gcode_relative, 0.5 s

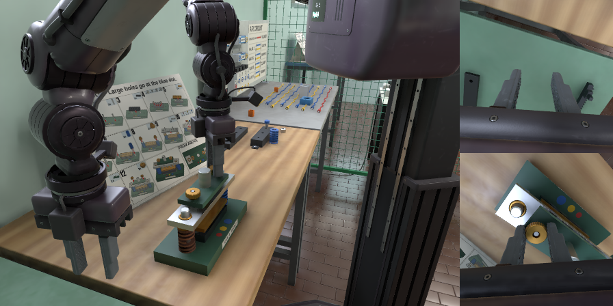R 336 -44 132, 0 0 -100, -21 98 0, 27. L 540 182 101, 0 0 -100, -94 35 0, 38. Base. Camera 422 571 427, -17 -90 -39, -98 19 0

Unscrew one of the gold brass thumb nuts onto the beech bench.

T1 G91 G1 X0.8 Y0.2 Z0.2 A-0.1 B0.0 C59.6 S17.0
